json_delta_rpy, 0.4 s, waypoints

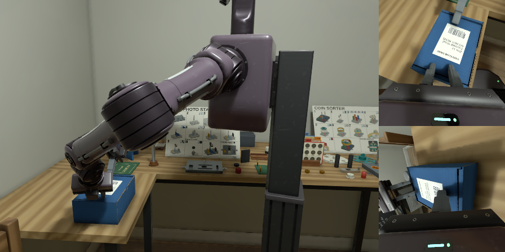R 513 77 894, -16 64 -75, 20 -72 -66, 0. L 457 226 894, 37 -57 -73, -84 -54 -1, 30. Base. Camera -88 886 1304, 32 -92 -22, -94 -33 1

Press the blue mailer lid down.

{"right": {"position": {"x": 2.0, "y": -7.4, "z": 1.1}, "rotation": {"roll": -1.2, "pitch": 0.2, "yaw": -0.4}}, "left": {"position": {"x": -1.4, "y": -0.1, "z": -1.3}, "rotation": {"roll": 0.3, "pitch": 1.2, "yaw": 0.1}}, "base": {"forward": 0.0, "left": -0.1, "turn_left": 0.0}}
